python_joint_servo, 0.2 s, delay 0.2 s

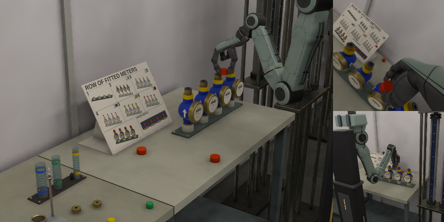R joints 23 7 136 20 -109 -20, 497 -90 236, 2 0 -100, 99 16 1, 30, tips 18 30 148, 33 78 151, 8 79 149, -14 51 67. Torso joints 736. Base. Camera -606 1950 941, 53 -76 -37, -82 -57 0
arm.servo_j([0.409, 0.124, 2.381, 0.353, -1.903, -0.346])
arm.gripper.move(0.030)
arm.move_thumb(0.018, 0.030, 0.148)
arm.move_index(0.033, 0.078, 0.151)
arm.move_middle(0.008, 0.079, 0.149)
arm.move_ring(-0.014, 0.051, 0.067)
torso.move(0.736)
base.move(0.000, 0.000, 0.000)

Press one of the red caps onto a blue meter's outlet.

arm.servo_j([0.377, 0.185, 2.279, 0.233, -1.822, -0.249])
arm.gripper.move(0.015)
arm.move_thumb(0.024, 0.067, 0.135)
arm.move_index(0.028, 0.058, 0.144)
arm.move_middle(0.007, 0.063, 0.142)
arm.move_ring(-0.014, 0.051, 0.068)
